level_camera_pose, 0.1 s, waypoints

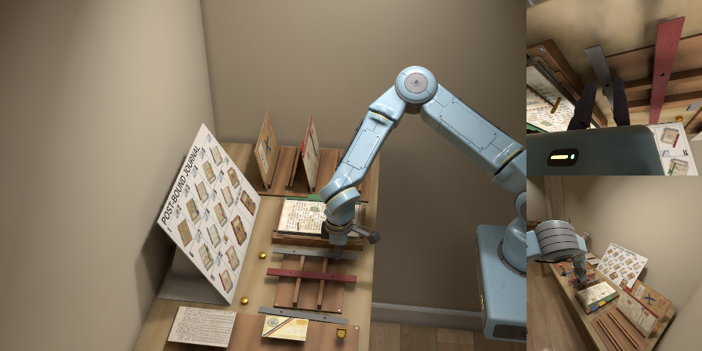R 130 1199 1221, 0 100 -1, -19 -1 -98, 27. Base. Camera 1240, -3 61 79, 100 5 0
R532800555500600499481499402027 B500500500

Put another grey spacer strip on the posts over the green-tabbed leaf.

R521800557500600499481499402027
